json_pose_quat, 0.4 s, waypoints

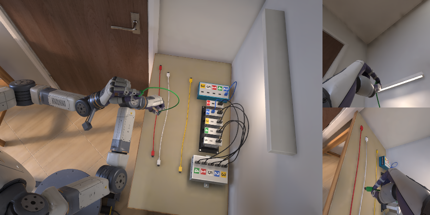R 662 -253 890, -6 -48 -87, 99 -11 0, 0, tips 16 40 124, 16 54 125, 7 44 67, -10 41 60, -21 40 54. L 537 -238 1264, 51 -86 5, -15 -15 -98, 0, tips 16 -37 124, 16 -56 126, 7 -45 62, -10 -44 56, -22 -42 51. Base. Camera 263 -493 2000, 35 20 -91, 57 -82 4
{"right": {"position": [0.662, -0.253, 0.890], "rotation": [0.166, 0.721, 0.646, -0.189], "gripper": 0.000, "thumb": [0.016, 0.040, 0.124], "index": [0.016, 0.054, 0.125], "middle": [0.007, 0.044, 0.067], "ring": [-0.010, 0.041, 0.060], "little": [-0.021, 0.040, 0.054]}, "left": {"position": [0.537, -0.238, 1.264], "rotation": [0.119, -0.251, 0.642, -0.714], "gripper": 0.000, "thumb": [0.016, -0.037, 0.124], "index": [0.016, -0.056, 0.126], "middle": [0.007, -0.045, 0.062], "ring": [-0.010, -0.044, 0.056], "little": [-0.022, -0.042, 0.051]}, "base": [0.000, 0.000, 0.000]}

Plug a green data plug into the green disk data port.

{"right": {"position": [0.698, -0.331, 0.931], "rotation": [0.082, 0.663, 0.705, -0.239], "thumb": [0.015, 0.043, 0.122], "index": [0.017, 0.049, 0.123], "middle": [0.007, 0.044, 0.068], "ring": [-0.010, 0.041, 0.061], "little": [-0.021, 0.040, 0.055]}, "left": {"position": [0.553, -0.226, 1.230], "rotation": [0.198, -0.203, 0.687, -0.669], "thumb": [0.016, -0.047, 0.121], "index": [0.018, -0.044, 0.122], "ring": [-0.010, -0.043, 0.056]}}
